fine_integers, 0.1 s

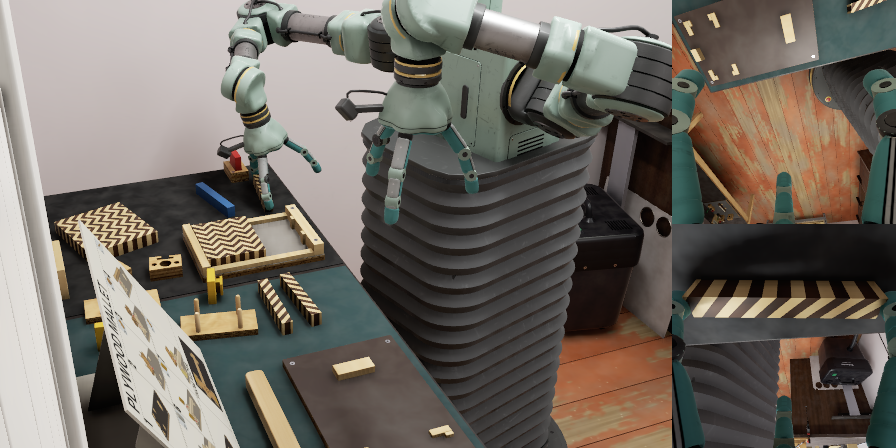R 247 -334 33, -28 12 -95, -77 -63 15, 142, tips 0 -88 143, 77 46 143, -70 41 146. L 451 296 322, 0 0 -100, 0 -100 0, 142, tips 0 82 147, 71 -41 147, -71 -41 147. Base. Camera 1146 1043 812, -53 -70 -47, -80 60 0
24729,-33358,3306,27749,-13516,-4821,14210,0,-8807,14314,7721,4621,14251,-7030,4072,14621,45103,29619,32220,-31415,-37,30,14210,0,8200,14657,7109,-4105,14653,-7109,-4104,14653,0,0,0

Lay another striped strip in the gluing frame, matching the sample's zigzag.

24746,-33401,3212,27758,-13521,-4863,13512,0,-8007,14614,6248,3506,14879,-6130,3572,15021,45115,29600,32221,-31416,-37,17,14210,0,8202,14656,7109,-4105,14653,-7109,-4105,14653,0,-10,-2
